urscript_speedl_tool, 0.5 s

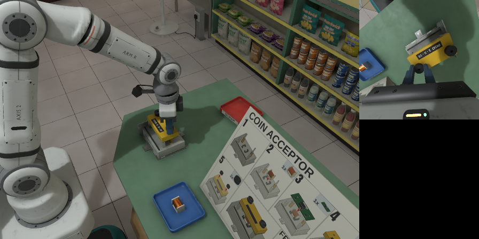R -57 700 699, 0 100 0, -3 0 100, 23. Base. Camera 807, -3 69 72, 100 4 0

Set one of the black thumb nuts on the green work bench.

speedl(in_tool([0.000, -0.001, 0.002, 0.00, 0.00, 1.23]), a=5)
rq_move(166)
set_base([0.000, 0.000, 0.000])
